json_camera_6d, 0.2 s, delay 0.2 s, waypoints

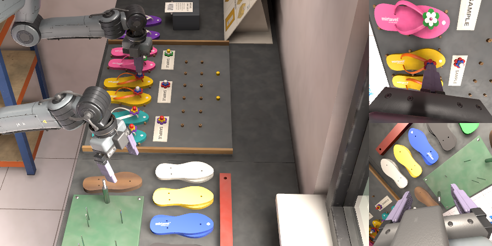R -166 108 1454, 26 74 63, -49 66 -57, 94. L -160 -197 1949, 1 73 69, 98 14 -16, 0. Base. Camera 2080, -1 -73 -69
{"right": {"position": [-0.166, 0.108, 1.454], "rotation": [0.832, 0.161, -0.531, -0.492, 0.657, -0.572], "gripper": 0.094}, "left": {"position": [-0.160, -0.197, 1.949], "rotation": [0.212, -0.674, 0.707, 0.977, 0.137, -0.162], "gripper": 0.000}, "base": [0.000, 0.000, 0.000]}

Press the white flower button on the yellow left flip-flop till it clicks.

{"right": {"position": [-0.166, 0.108, 1.454], "rotation": [0.832, 0.161, -0.531, -0.492, 0.657, -0.572], "gripper": 0.094}, "left": {"position": [-0.162, -0.185, 1.958], "rotation": [0.215, -0.674, 0.707, 0.976, 0.137, -0.167], "gripper": 0.000}, "base": [0.000, 0.000, 0.000]}
